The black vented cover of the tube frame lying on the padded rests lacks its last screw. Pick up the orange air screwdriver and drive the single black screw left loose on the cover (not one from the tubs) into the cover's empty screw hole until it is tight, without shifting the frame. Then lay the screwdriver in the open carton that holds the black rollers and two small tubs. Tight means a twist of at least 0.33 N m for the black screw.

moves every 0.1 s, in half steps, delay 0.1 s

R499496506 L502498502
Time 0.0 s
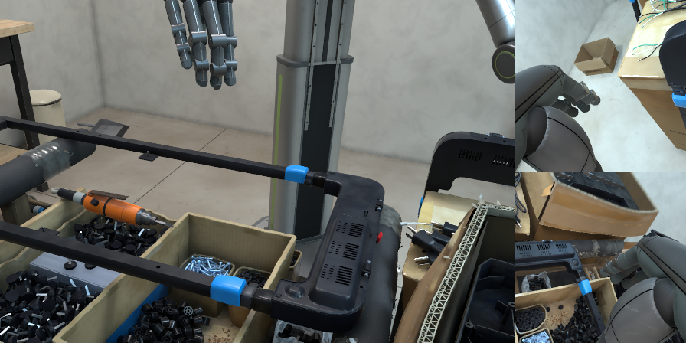C527 R484542413500600500540500409114t518487647i525624648m505625649r485625645l467623622e412461492 L696577440500600500460500591114t518513647i525376648m505376649r485375645l467377622e672563538

Rm500498500
Ri497500500m500477498r500488501l500497501
Ri495500500m500448482r500451492l502474508
Ri494500499m502435454r502430465l507437495
Rm503453449r503440437l509428462
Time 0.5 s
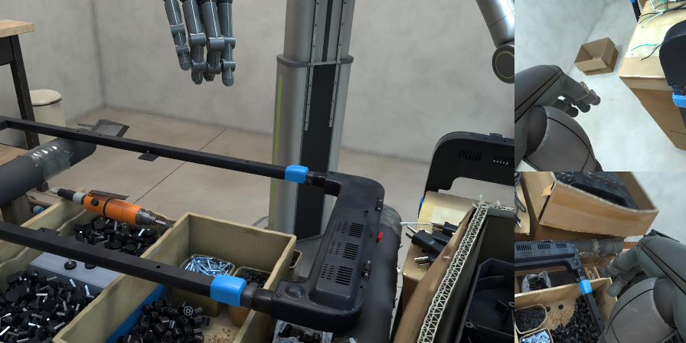C527 R484542413500600500540500408099t518487647i521623648m504585640r485592643l468607628e412461492 L696577440500600500460499592114t518513647i525376648m505376649r485375645l467377622e672563538

Rm502479463r503471444l505454445
Rm501495485l502486455
Rm500498492l500502483
Ri499501500m500500494r500500497l501500493
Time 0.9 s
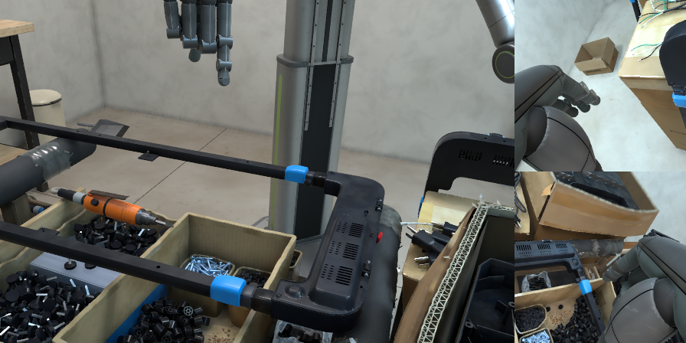C527 R484542413500600500540500408080t518487647i519619649m507552593r488547580l474546575e412461492 L696577440500600500460500592114t518513647i525376648m505376649r485375645l467377622e672563538

R505502503500498500500t500503501i499498500l501500497 L497498504500502502500
R518512502500492500500t500507501i500494500 L495498503497504505500
R531522500498488500500t500510501i500491500 L491496502496506507500
R541530498498484500500t500511500i500490499 L490496500496508509500
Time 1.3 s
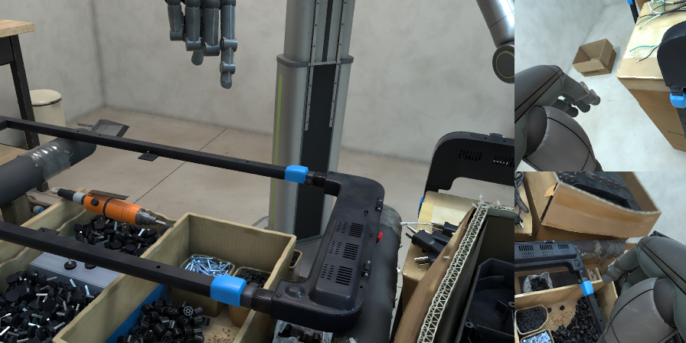C527 R485543412500600500543500410073t518492648i518614650m507552588r488547578l475546571e411468492 L695577440498600500461500592114t518513647i525376648m505376649r485375645l467377622e672563538

R548534495500482500500t500511500i500490500 L488496500498510512500
R554536495500480500500t500511500i500490498 L490496500497510514500
R556538495500480500500t500510499i500490492 L490496500495510515500
R556538497500480500500t500510495i500489486 L488496500495510515500
